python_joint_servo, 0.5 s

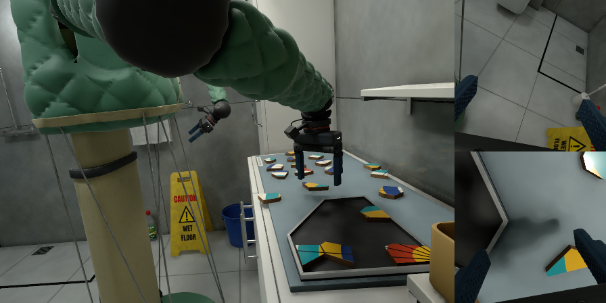R joints 64 49 -92 118 -116 80 18, 604 -173 71, 0 -1 -100, -80 60 0, 92. L joints 8 97 -73 141 91 -77 63, 64 433 122, -82 -14 -55, -29 94 20, 110. Torso joints 859. Camera 515 -878 305, -20 96 -20, 98 18 -11
right.servo_j([1.111, 0.855, -1.597, 2.061, -2.024, 1.394, 0.320])
right.gripper.move(0.092)
left.servo_j([0.143, 1.690, -1.269, 2.462, 1.590, -1.342, 1.102])
left.gripper.move(0.110)
torso.move(0.859)

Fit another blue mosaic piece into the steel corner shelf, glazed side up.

right.servo_j([1.104, 0.699, -1.620, 2.002, -2.054, 1.411, 0.305])
left.servo_j([0.142, 1.689, -1.270, 2.466, 1.586, -1.341, 1.109])
